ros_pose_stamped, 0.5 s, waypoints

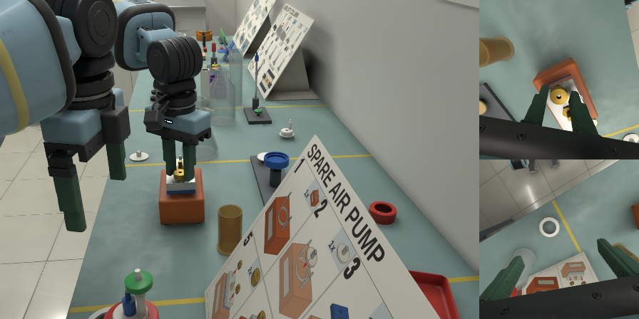R 456 63 208, 0 0 -100, 0 100 0, 110. L 485 319 107, 0 -1 -100, -92 39 0, 31. Base. Camera 695 -375 494, -13 88 -45, 99 15 2
right_pose: {position: {x: 0.4559, y: 0.0632, z: 0.2077}, orientation: {x: 0.000, y: 1.000, z: 0.000, w: 0.001}}
right_gripper: {position: 0.1100}
left_pose: {position: {x: 0.4851, y: 0.3188, z: 0.1070}, orientation: {x: 0.551, y: -0.835, z: 0.002, w: 0.002}}
left_gripper: {position: 0.0313}
base: {forward: 0.0000, left: 0.0000, turn_left: 0.000}

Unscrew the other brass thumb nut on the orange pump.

right_pose: {position: {x: 0.4559, y: 0.0631, z: 0.2076}, orientation: {x: 0.000, y: 1.000, z: 0.000, w: 0.001}}
left_pose: {position: {x: 0.4849, y: 0.3184, z: 0.1070}, orientation: {x: 0.046, y: -0.999, z: 0.002, w: 0.001}}
